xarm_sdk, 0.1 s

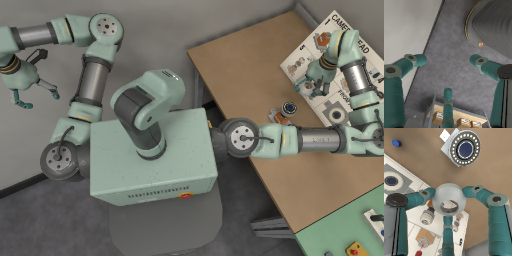R 263 -575 989, 2 0 -100, 88 47 1, 51, tips 0 -31 145, 30 18 146, -30 17 146. L 322 359 1079, 1 0 -100, -27 -96 -1, 81, tips 0 49 146, 42 -24 146, -42 -24 146. Base. Camera -168 -63 1781, 39 -6 -92, -15 -99 0
right.set_servo_cartesian([262.6, -574.7, 988.7, 179.3, 0.6, 118.3])
right.set_gripper_position(305)
right.move_thumb(0.0, -31.4, 145.3)
right.move_index(29.9, 17.9, 145.8)
right.move_middle(-29.5, 17.2, 145.8)
left.set_servo_cartesian([321.8, 359.1, 1078.9, -179.7, -0.2, -15.8])
left.set_gripper_position(486)
left.move_thumb(0.0, 48.9, 146.2)
left.move_index(42.1, -24.1, 146.4)
left.move_middle(-42.1, -24.1, 146.4)
base.move(0.0, 0.0, 0.0)

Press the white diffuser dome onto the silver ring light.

right.set_servo_cartesian([218.6, -544.6, 995.7, 180.0, 0.2, 114.9])
right.set_gripper_position(216)
right.move_thumb(0.0, -0.6, 130.4)
right.move_index(-9.3, -5.2, 120.8)
right.move_middle(10.3, -5.6, 120.4)
left.set_servo_cartesian([321.6, 359.0, 1078.7, -179.7, -0.2, -15.8])
left.set_gripper_position(489)
left.move_thumb(0.0, 49.0, 146.2)
left.move_index(42.3, -24.4, 146.2)
left.move_middle(-42.3, -24.4, 146.3)
